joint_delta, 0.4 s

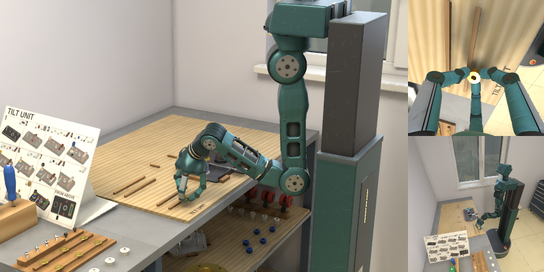R joints -28 -12 137 -30 -85 -139, 360 82 817, 17 5 -98, -93 33 -14, 17, tips 0 -21 152, 13 7 151, -13 8 151. Torso joints 620. Base. Camera -611 1579 1629, 49 -81 -33, -86 -52 0

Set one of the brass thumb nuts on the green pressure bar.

R498500499496500504499t500529483i468480474m529482478 T515 B500500500
